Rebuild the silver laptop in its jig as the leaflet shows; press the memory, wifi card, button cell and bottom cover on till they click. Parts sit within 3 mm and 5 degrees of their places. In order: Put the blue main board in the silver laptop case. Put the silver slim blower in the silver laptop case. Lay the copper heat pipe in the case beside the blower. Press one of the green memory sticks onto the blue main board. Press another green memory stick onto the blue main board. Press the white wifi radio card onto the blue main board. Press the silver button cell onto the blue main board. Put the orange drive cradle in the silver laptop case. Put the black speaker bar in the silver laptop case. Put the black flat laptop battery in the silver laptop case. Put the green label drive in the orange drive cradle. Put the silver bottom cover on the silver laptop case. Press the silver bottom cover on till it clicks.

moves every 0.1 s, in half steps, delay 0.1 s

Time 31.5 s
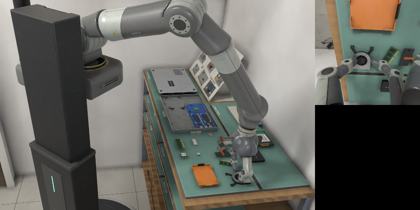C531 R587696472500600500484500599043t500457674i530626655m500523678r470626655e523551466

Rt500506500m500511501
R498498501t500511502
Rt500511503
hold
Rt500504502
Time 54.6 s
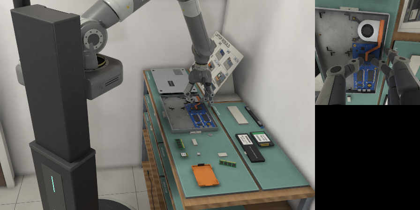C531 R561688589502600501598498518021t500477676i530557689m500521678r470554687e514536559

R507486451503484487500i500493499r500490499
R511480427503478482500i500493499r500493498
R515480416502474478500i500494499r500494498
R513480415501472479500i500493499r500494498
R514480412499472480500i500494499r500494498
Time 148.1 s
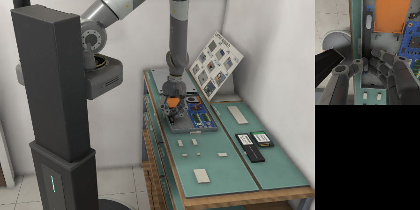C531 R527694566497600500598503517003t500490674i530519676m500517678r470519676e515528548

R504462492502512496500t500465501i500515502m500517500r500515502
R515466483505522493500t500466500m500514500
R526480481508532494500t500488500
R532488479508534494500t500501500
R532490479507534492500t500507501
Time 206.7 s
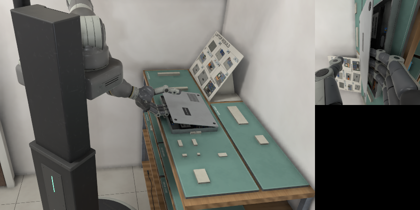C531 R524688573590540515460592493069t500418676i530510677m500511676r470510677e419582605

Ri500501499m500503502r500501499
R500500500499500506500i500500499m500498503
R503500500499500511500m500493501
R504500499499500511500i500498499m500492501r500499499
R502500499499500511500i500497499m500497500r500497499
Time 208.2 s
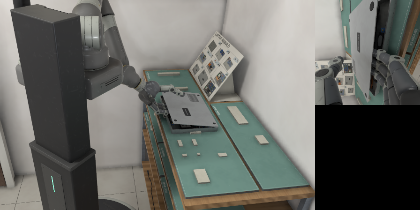C531 R525688574577563513438578489071t500418676i530512678m500512676r470511678e436563606

R503500500499500511500m500497500r500499499
R502500499497500513500m500499501e555458489
R499502498498500514500r500501501e593444479
R502500499498500514500m500501500e623434465
R503500500497500513500r500501501e626438455
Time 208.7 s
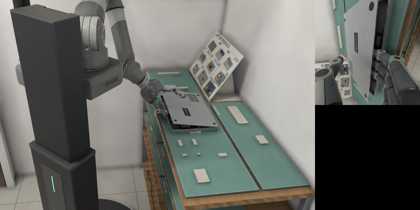C531 R525689573569572511429570488069t500418676i530511677m500511677r470511677e450552603

R504500502499500511500e618446449
R501500502500500513500e601456447
R503500500500498513500m500499499r500499499e587462448
R503500500497498513500i500499499e563468454
R503500500497500513500m500498498
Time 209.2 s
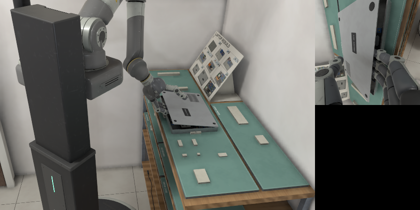C531 R525689573561579510422562487070t500418676i530511677m500512677r470512678e479539590

R501500502498500514500m500498499e534474465
R501500502500500513500
R503500500499500511500m500499500e527480470
R502500499497500513500i500500501m500499501
R502502499497500513500m500499501
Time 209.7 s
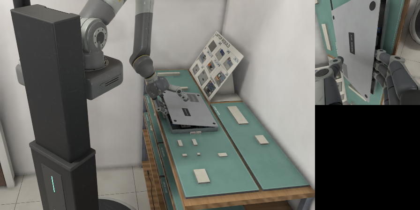C531 R526689574552585509416552486069t500418676i530510676m500511676r470511677e488533581

R500502500498500514500m500500502e526484469
R501500502498500514500
R503500500499500511500e526486469
R497500500499500511500m500500499r500500501
R493500498499500511500e520490474
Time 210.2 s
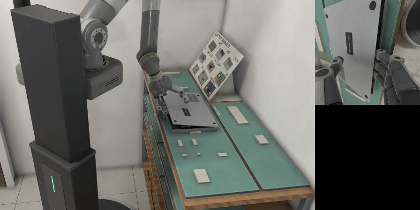C531 R526690574541591507410542485070t500418676i530511678m500511678r470511677e494529574

R490502498499500508500
R486502498499500508500m500500499e515496483
R483502498m500500498r500500499e513498484
R485502497i500500499e511502491
R487504497500500497500m500500498e509506498
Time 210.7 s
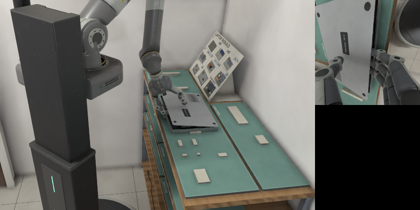C531 R523691573534594506408535485070t500418676i530511678m500511677r470511678e498527569

R492504499e509508498
R493504498502500496500m500499500e504508502
R496502498501500494500m500499502e501508507
R494502499m500498502e499508508
R496504501502500496500i500499500m500499501r500499500
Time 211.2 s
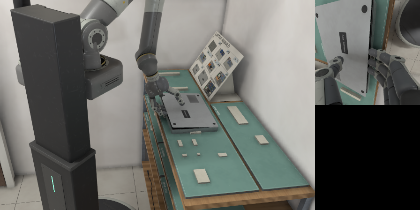C531 R520692573537593506409538485070t500418676i530511677m500511676r470512677e499529569

R497504500501500494500t500499500i500500501m500501501r500500501
R496502498501500494500i500501501r500501501
R494502499t500499500
R496502498500500497500t500499500
R497502500501500494500
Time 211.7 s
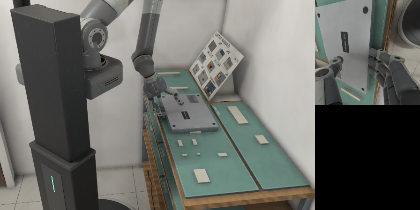C531 R519692573541591507410542485071t500417676i530512678m500511678r470512678e499531572

R497502500501500494500
R496500501502500496500m500501500
R497500500502500496500
R499500498499500496500
R502500499499500496500
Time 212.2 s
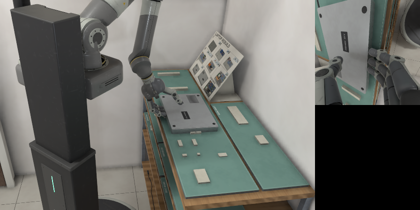C531 R519693573545589508412546486073t500416676i530512678m500512678r470512678e498533574

R506500501
R508500501
R500496500
R489492499
hold
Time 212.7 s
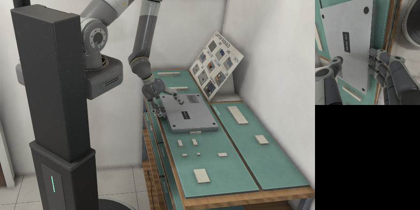C531 R519692572546588507413547485073t500416676i530512678m500512678r470512678e498533575

hold
hold
R500480500t500512500i500497500m500497500r500496500
R503462500t500517500i500496500m500496500
R524456504501500504500t500517500r500495500
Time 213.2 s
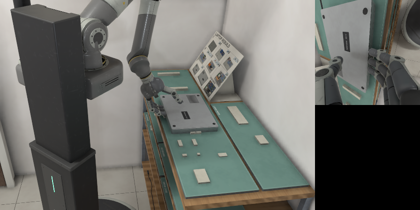C531 R518690572547588508413547485071t500418676i530512678m500512678r470512678e496531574

R550462511499500508500t500514499i500497500m500496500
R575476517497500513500t500512500
R588488519498500514500t500510500e520482455
R592492521498500514500t500508500e521494468
R590492520498500514500t500506500e509502492
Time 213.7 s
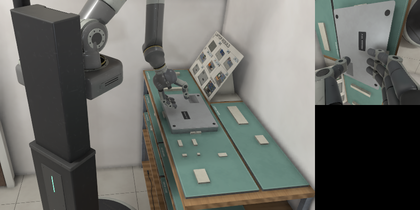C531 R533682576539592507409540485044t500440676i530507678m500507678r470507678e497521563

R572492519499500511500t500505500e500506510
R548494512498500507500t500505500e496508514
R525498506498500504500t500505500
Rt500505500
Rt500505500
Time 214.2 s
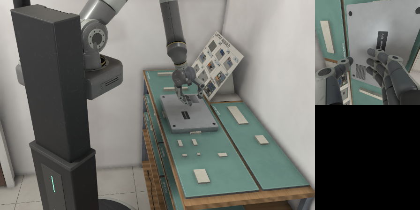C531 R549681580530595505406531484036t500447676i530507678m500507678r470507678e497522564

Rt500505500
Rt500505500
Rt500505500
Rt500505500
Rt500505500
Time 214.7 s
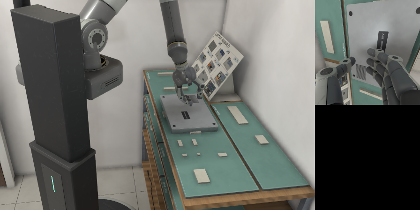C531 R549681580530595505406531484030t500454676i530507678m500507678r470507678e497522564

Rt500505500
Rt500505500
Rt500505500
Rt500505500
Rt500505500
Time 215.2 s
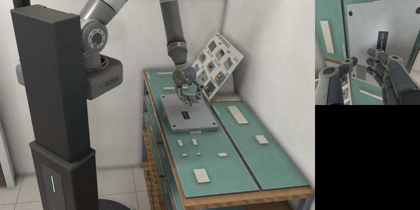C531 R549681580531595505406531484023t500460676i530507678m500507678r470507678e497522564

Rt500505500
Rt500505500
Rt500505500
Rt500505500
Rt500515500i500505500m500506500r500506500
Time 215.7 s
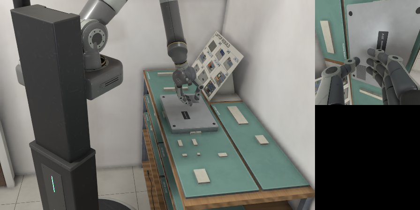C531 R549681580531595505406531484017t500467676i530507678m500507678r470507678e497522564

Rt500517500
hold
hold
hold
hold
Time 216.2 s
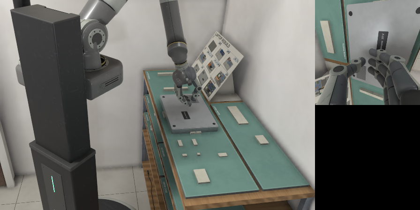C531 R549681580531595505406531484005t500483676i530512678m500512678r470512678e497522564

hold
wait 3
R500524500
R500546500
R502550499
R501538502
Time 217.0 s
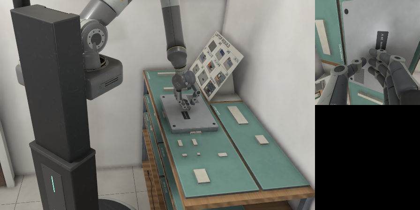C531 R550687580530595505406531484004t500485676i530512678m500513678r470513678e501526564

R498530501
R497526500
R503530500i500504502m500503502r500503502
R506534501i500508504m500507504r500507504
R508532501i500511505r500509505
